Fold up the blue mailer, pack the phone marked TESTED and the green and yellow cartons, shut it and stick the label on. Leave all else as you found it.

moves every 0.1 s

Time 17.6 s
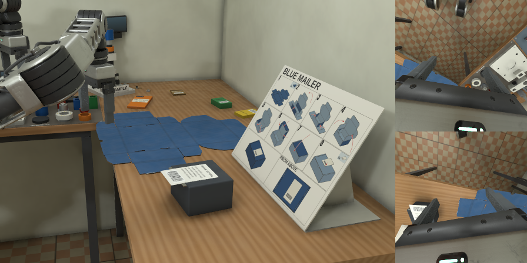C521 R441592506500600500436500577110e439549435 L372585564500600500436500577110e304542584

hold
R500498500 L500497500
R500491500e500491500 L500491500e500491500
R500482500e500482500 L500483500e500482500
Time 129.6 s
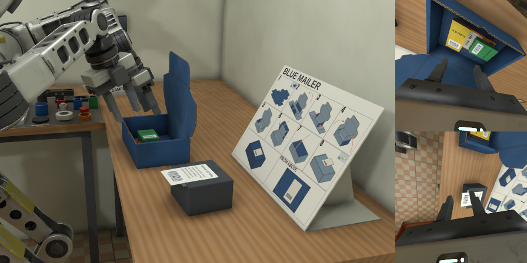C521 R463585490531594516570466562039e421556418 L470604559539592507447517583059e422541617

L479484552476469502500e462501562
L479486551476468502497
L479485550476467502500
L481486548478470502497
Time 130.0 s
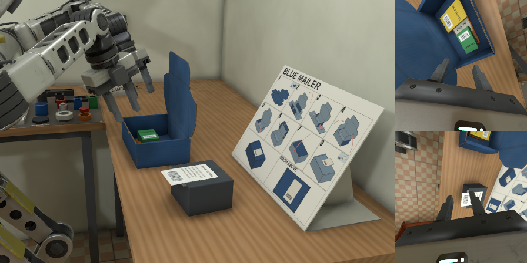C521 R463585490531594516570466562039e421556418 L461597581537592491416537540053e404543643

L488492530486481502500
L496498511495493501497
hold
L501500500501500500497
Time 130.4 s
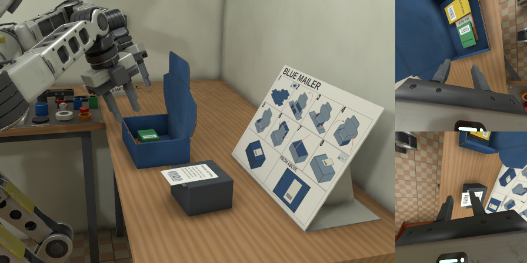C521 R463585490531594516571466562039e421556418 L459596586537592488412539527047e395546650

hold
L500500500500501500497
hold
L500500500500500500497
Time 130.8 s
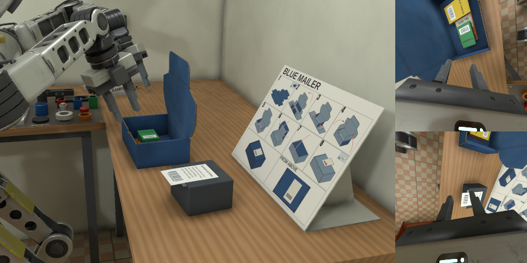C521 R463585490531594516570466562039e421556418 L459596586537592487412539527041e395546650

B500500502
L500500500500500500497 B500500512
B500500526
R500500501 B500500535
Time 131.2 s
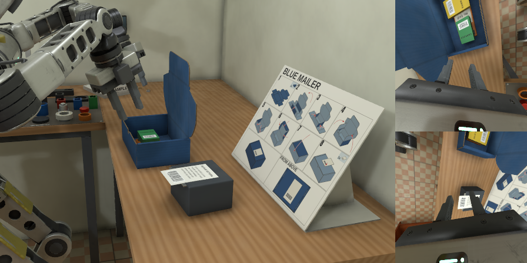C521 R464585494531594517568466565039e425556420 L457596589538592489411539524038e391546652

L500500501 B500500531
B500500516
R500500499 L500500499
hold
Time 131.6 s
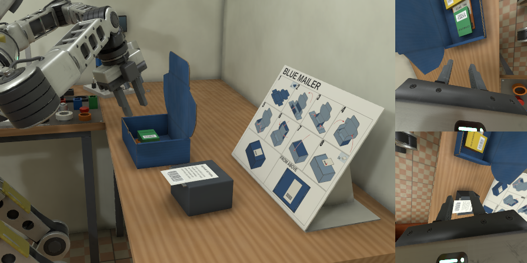C521 R466585500530594518564466569039e431556424 L453596595538592491410539519038e384546653

hold
hold
R517499510504512506500 L509486504492489503500
R535498521507524513500 L518472509483477506500
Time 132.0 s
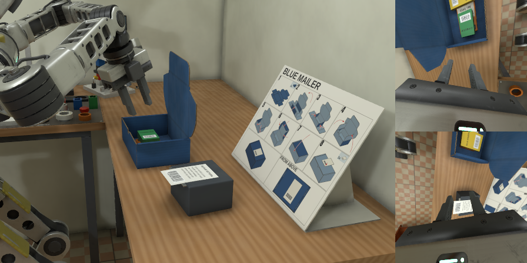C521 R471585503526595519574468559039e433556426 L456591596537592488408538506038e384546653

R543498527508528516500 L523468512480472507500
R542497527508528516500 L523471513480472508500
R541495528508529515500 L523474513480472508500
R539494531508529515500e524491539 L524481515480473509500
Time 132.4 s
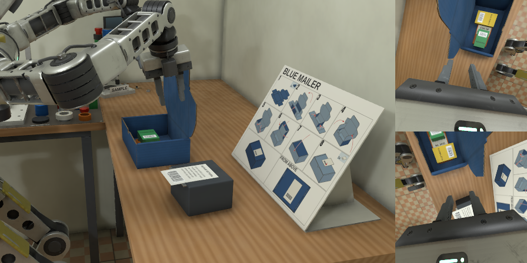C521 R489583515512597522597484520039e446553441 L466580602533591475412521458038e386544652

R536493533507528514500 L522499515482475509500
R531492531506525513500 L519515513484477508500
R520495521504517509500 L512517508489484505500
R510498510502508504500 L506509504495492502500
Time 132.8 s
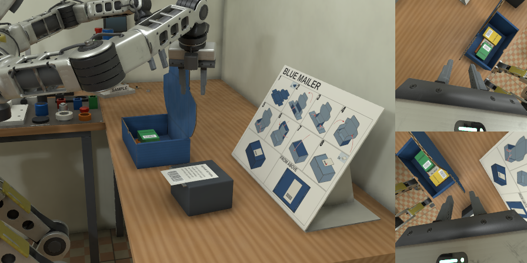C521 R500581525503596527599500489039e454550457 L473584606532588466426500433038e389548651

R503499502
L500500500500500500500
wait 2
L500500500
hold
R500499500
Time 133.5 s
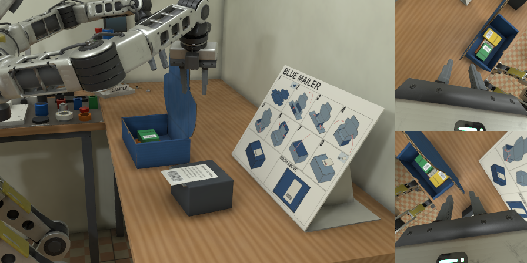C521 R500581525503596527599500488039e454550458 L473584606532588466427500432038e389548651

hold
hold
hold
R500513503 L504512495
R500526507 L508524490e509505496
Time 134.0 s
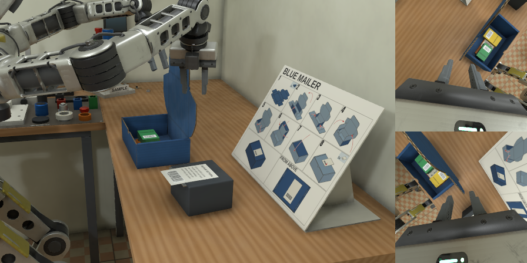C521 R500582526503596527599500488039e454551458 L473586606532588466427500432038e390549651

R501532508 L510530488500500501500e510506495
R500529507500500501496 L509526488500500500496
R496518504 L501516491
R492506500500500500466 L493506493500500500466
